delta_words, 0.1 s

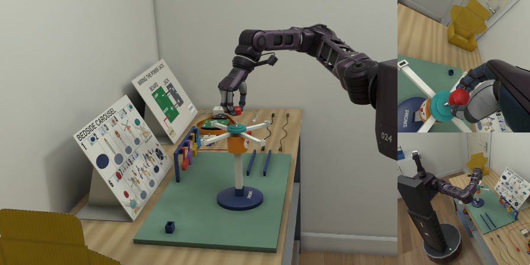R 74 432 1385, 2 100 1, -75 2 -66, 22, tips 13 21 104, 20 55 105, 6 56 105, -9 35 47, -19 35 42. Base. Camera 730, -2 34 94, 100 7 0

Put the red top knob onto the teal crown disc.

R down 14 near 1 tipaway 0 close 14t501514496i499493497m500492497r500500500l500500500 B500500500
